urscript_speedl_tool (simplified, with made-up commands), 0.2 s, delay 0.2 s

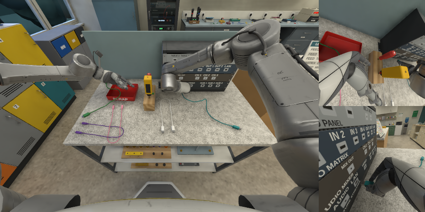R 156 480 587, 1 79 62, 100 0 -1, 3, tips 16 36 134, 17 62 135, 7 49 68, -11 47 60. L -167 373 483, 84 43 -32, 0 -59 -81, 74, tips 9 10 133, 17 -112 134, 6 -47 80, -11 -43 72. Base. Head 0 48. Camera 1410, 0 75 67, 100 0 0

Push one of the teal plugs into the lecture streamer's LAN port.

right: speedl(in_tool([0.000, 0.000, 0.000, 0.00, 0.00, 0.00]), a=5)
right: rq_move(255)
right: set_thumb([-0.008, -0.063, 0.035])
right: set_index([-0.014, 0.055, 0.038])
right: set_middle([0.000, 0.000, -0.006])
right: set_ring([0.000, 0.000, -0.005])
left: speedl(in_tool([0.000, 0.000, 0.000, 0.00, 0.00, 0.00]), a=5)
left: rq_move(74)
left: set_thumb([0.000, 0.000, 0.000])
left: set_index([0.000, 0.000, 0.000])
left: set_middle([0.000, 0.000, 0.000])
left: set_ring([0.000, 0.000, 0.000])
set_base([0.000, 0.000, 0.00])
set_head([0.00, 0.00])
